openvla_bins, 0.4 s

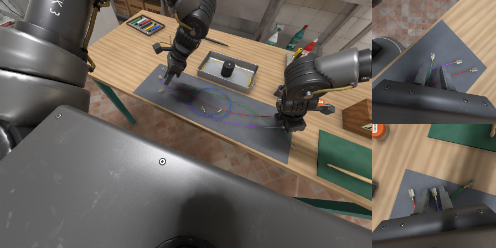R 422 8 524, 48 39 79, 2 89 -45, 26. L -89 -205 568, -47 43 77, -9 -89 44, 30. Base. Camera 487, 0 -45 -89

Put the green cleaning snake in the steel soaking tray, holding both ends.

128 128 128 128 127 129 1 128 128 128 128 128 128 69 128 128 128
